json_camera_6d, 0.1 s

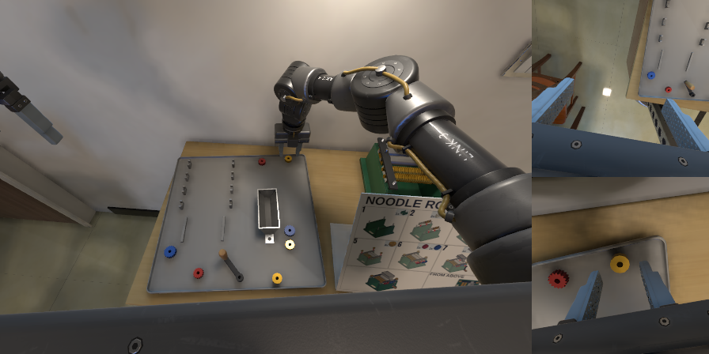R 84 -88 803, 0 56 83, 100 -2 1, 47. L -420 -75 383, 0 56 83, 99 10 -7, 110. Base. Head -3 56. Camera 671, 0 -56 -83
{"right": {"position": [0.084, -0.088, 0.803], "rotation": [-0.024, -0.829, 0.558, 1.000, -0.021, 0.012], "gripper": 0.047}, "left": {"position": [-0.420, -0.075, 0.383], "rotation": [0.119, -0.823, 0.555, 0.993, 0.098, -0.068], "gripper": 0.110}, "base": [0.000, 0.000, 0.000], "head": [-0.055, 0.977]}

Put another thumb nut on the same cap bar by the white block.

{"right": {"position": [0.084, -0.087, 0.805], "rotation": [-0.023, -0.830, 0.558, 1.000, -0.021, 0.011], "gripper": 0.047}, "left": {"position": [-0.420, -0.075, 0.383], "rotation": [0.119, -0.823, 0.555, 0.993, 0.098, -0.069], "gripper": 0.110}, "base": [0.000, 0.000, 0.000], "head": [-0.055, 0.977]}
